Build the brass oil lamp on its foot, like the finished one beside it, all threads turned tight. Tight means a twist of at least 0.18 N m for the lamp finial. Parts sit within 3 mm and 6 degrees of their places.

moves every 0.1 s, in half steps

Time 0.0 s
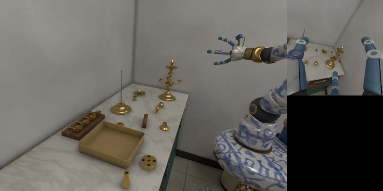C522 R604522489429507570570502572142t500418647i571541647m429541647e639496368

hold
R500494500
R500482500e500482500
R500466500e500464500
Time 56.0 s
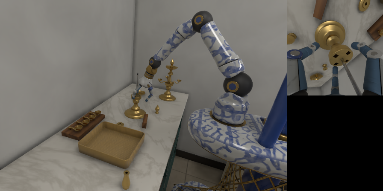C522 R501604501468595507407468517093t500446647i548528646m453527646e569487467

hold
hold
hold
hold
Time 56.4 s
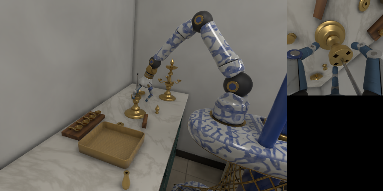C522 R501604501468595507407468517093t500446647i547528646m453527646e569487467

hold
R500500500
hold
hold
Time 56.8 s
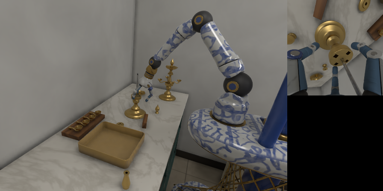C522 R501604501468595507407468517093t500446647i547528646m453527646e569487467

R506486499
R517472497
R534464495
R546464493
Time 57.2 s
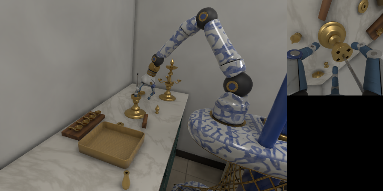C522 R506599500468595507407467517093t500446647i547528646m453527646e573483465

R550466491
R546470493t500502500i497498500m503498500
R533480493499502498500t500507500i493495500m507496500
R519488494499508498500t500511500i490494500m511494500
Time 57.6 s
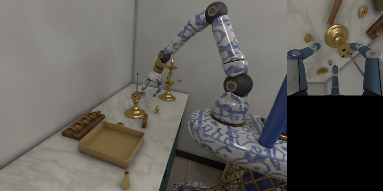C522 R514593499468595508407468518083t500451647i543525646m457525646e581477462

R505498493498522501500t500512500i490494500m511494500
R500504491497536504500t500512500i490494500m510494500
R497508486494548506500t500512500i490494500m510494500
R496510484495554507500t500503499i496498499m504497499
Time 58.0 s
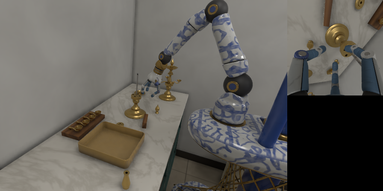C522 R514594497468594514417466544054t500466647i531518647m470518647e579476457

R493512483493558508500t500512496i485491495m515491495
R493514483491558509500t500503500i497498500m503498500
R494512485490550510500t500506499i493496498m507496498
R495510487491540509500t500514496i484491494m516491494
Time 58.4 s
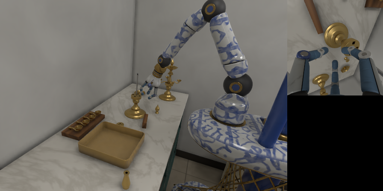C522 R513597494468593520443465574036t500473645i523513644m478512644e573476450

R497508490494530506500t500498501i503502502m497502502
R498506492497520504500
R497502495499510503500
R499500498
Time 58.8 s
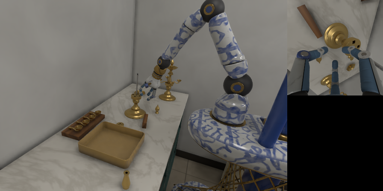C522 R512598492469592522454465581044t500470646i526515647m474515647e571476447

R500500500
hold
B500501500
B501507500
